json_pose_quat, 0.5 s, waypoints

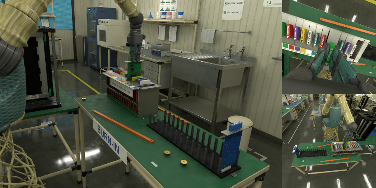R 811 -73 317, 0 0 -100, -17 -99 0, 12. Base. Camera -84 -1080 538, 65 69 -32, 73 -68 4
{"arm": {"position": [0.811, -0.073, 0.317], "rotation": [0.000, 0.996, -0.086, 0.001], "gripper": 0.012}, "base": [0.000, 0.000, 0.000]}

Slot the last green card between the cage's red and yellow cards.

{"arm": {"position": [0.812, -0.073, 0.219], "gripper": 0.000}}
